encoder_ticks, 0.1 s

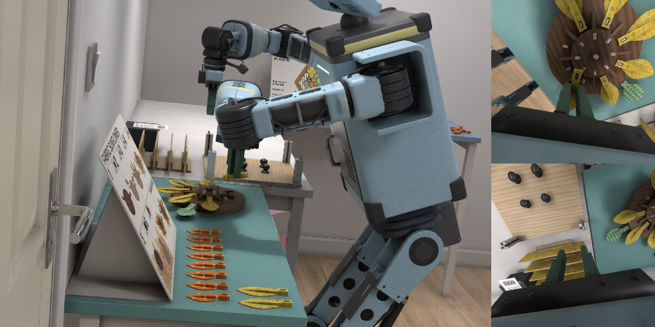R joints 122 73 -98 120 -86 91 -132, 404 -355 202, 0 0 -100, 1 100 0, 28. L joints 91 -1 -88 101 70 -96 -32, 337 -88 86, 0 0 -100, 75 -66 0, 11. Torso joints 450. Base. Camera 513 1969 587, -10 -97 -22, -99 7 11
3437,2876,934,3419,1069,3078,544,28,3083,2042,1050,3193,2850,955,1686,11,450,0,0,2048

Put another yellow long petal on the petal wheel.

3437,2875,934,3420,1070,3079,546,28,3071,1991,1032,3118,2831,984,1635,7,450,0,0,2048
